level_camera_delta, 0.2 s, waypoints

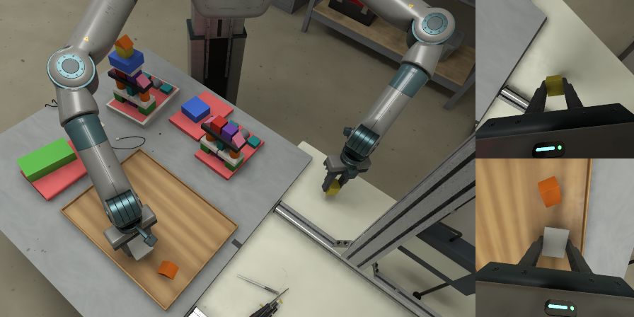R -190 991 343, 0 100 0, -75 0 -66, 57. L 427 949 558, 1 100 0, 99 0 16, 38. Base. Camera 1015, 9 82 56, 99 -11 0

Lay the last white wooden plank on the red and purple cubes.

R500469502500500500490 L500500500500500500462 B500500500
